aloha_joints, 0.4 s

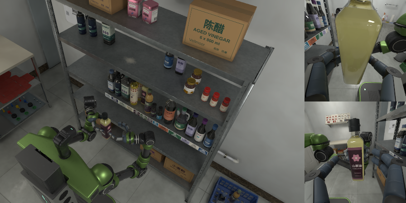R joints 13 47 126 144 -95 86, 376 -87 1122, -2 100 0, 100 2 0, 79, tips 0 -49 145, 12 47 147, -12 48 147. L joints 0 48 128 132 -104 96, 374 5 1070, -3 -97 -25, -100 3 1, 51, tips 0 33 144, 12 -35 146, -12 -35 146. Torso joints 272. Base. Camera -318 -715 2442, 59 32 -74, 55 -83 8
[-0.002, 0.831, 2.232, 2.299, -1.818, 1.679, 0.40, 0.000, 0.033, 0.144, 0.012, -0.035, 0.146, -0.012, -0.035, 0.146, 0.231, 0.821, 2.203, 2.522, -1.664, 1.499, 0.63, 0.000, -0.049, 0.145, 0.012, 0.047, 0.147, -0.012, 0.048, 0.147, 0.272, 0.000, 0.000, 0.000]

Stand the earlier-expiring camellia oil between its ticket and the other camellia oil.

[-0.002, 0.834, 2.232, 2.300, -1.816, 1.680, 0.29, 0.000, -0.005, 0.129, 0.012, 0.000, 0.135, -0.012, -0.001, 0.135, 0.105, 0.823, 2.230, 2.396, -1.645, 1.506, 0.63, 0.000, -0.049, 0.145, 0.012, 0.048, 0.147, -0.012, 0.048, 0.147, 0.272, 0.000, 0.000, 0.000]
